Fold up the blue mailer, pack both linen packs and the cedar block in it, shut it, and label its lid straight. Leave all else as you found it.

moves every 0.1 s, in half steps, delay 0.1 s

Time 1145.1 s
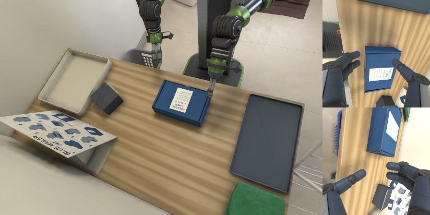C565 R463692395502560420502420440040t500471629i512528631m488528631e495629507 L522680348492597479463478410072t500545646i512456647m488456647e592637438

hold
hold
hold
hold
hold
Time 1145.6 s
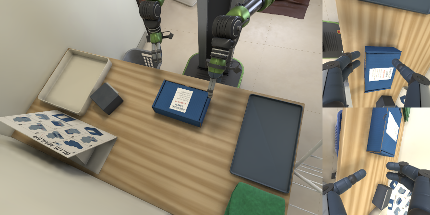C565 R463692395502560420502420440040t500471629i512528631m488528631e495629507 L522680348492597479463478410072t500545646i512456647m488456647e592637438

hold
hold
hold
hold
hold
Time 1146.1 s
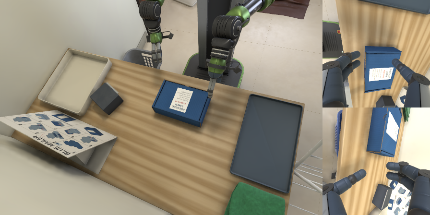C565 R463692395502560420502420440040t500471629i512528631m488528631e495629507 L522680348492597479463478410072t500545646i512456647m488456647e592637438

done
